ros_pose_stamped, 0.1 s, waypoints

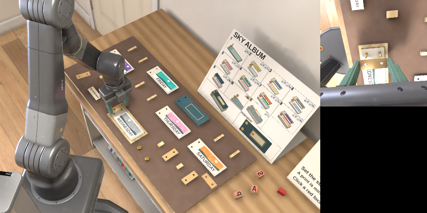R 388 -134 78, 0 0 -100, 71 -71 0, 57. Base. Camera -429 -420 1208, 59 9 -80, 15 -99 0
pose: {position: {x: 0.3883, y: -0.1336, z: 0.0784}, orientation: {x: 0.924, y: 0.383, z: 0.001, w: 0.000}}
gripper: {position: 0.0575}
base: {forward: 0.0000, left: 0.0000, turn_left: 0.000}

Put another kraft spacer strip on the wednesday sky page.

pose: {position: {x: 0.3941, y: -0.1287, z: 0.0737}, orientation: {x: 0.923, y: 0.385, z: -0.001, w: 0.002}}
gripper: {position: 0.0515}
base: {forward: -0.0001, left: -0.0002, turn_left: 0.000}
